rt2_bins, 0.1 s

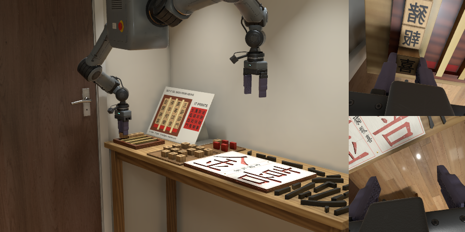R 325 -399 382, 0 0 -100, 0 -100 0, 94. L 108 564 56, 0 0 -100, 25 -97 0, 33. Base. Camera -797 -2146 692, 40 90 -19, 91 -41 -2

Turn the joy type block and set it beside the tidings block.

0 128 128 128 128 128 128 0 129 128 124 128 128 128 254 128 128 128
